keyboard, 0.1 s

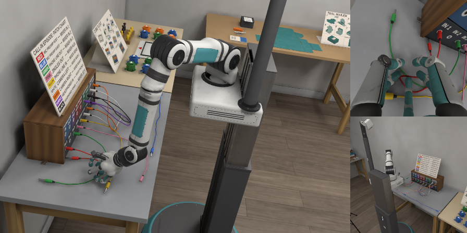R -186 1115 1223, -64 71 30, 61 22 76, 39, tips 0 -28 146, 26 -9 147, 16 22 146, -16 22 146, -27 -9 146. Camera 1169, 7 55 83, 99 -13 0

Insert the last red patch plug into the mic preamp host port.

> a1 f4 s3
